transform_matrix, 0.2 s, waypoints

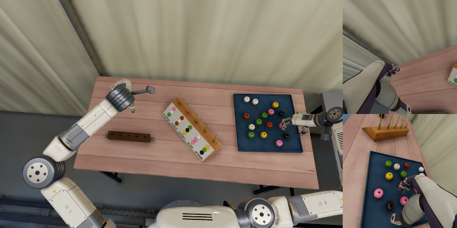R 350 -619 90, -15 3 -99, 73 68 -9, 55, tips 15 12 124, 23 82 125, 6 83 125, -10 40 66, -21 39 60. L 615 91 306, 0 0 -100, -100 0 0, 96, tips 15 12 123, 21 -106 124, 4 -106 125, -13 -107 122, -28 -104 102. Base. Camera 128 25 1151, 40 -9 -91, -25 -97 -2
right matrix: -0.671 0.726 -0.149 0.350 0.730 0.682 0.033 -0.619 0.125 -0.087 -0.988 0.090; gripper: 0.055; thumb: 0.015 0.012 0.124; index: 0.023 0.082 0.125; middle: 0.006 0.083 0.125; ring: -0.010 0.040 0.066; little: -0.021 0.039 0.060
left matrix: 0.000 -1.000 0.000 0.615 -1.000 0.000 0.000 0.091 0.000 0.000 -1.000 0.306; gripper: 0.096; thumb: 0.015 0.012 0.123; index: 0.021 -0.106 0.124; middle: 0.004 -0.106 0.125; ring: -0.013 -0.107 0.122; little: -0.028 -0.104 0.102
base: 0.000 0.000 0.000

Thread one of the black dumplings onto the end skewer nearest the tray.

right matrix: -0.678 0.720 -0.149 0.350 0.725 0.689 0.031 -0.621 0.125 -0.087 -0.988 0.064; gripper: 0.052; thumb: 0.015 0.013 0.124; index: 0.023 0.080 0.125; middle: 0.006 0.082 0.125; ring: -0.010 0.040 0.065; little: -0.020 0.039 0.060
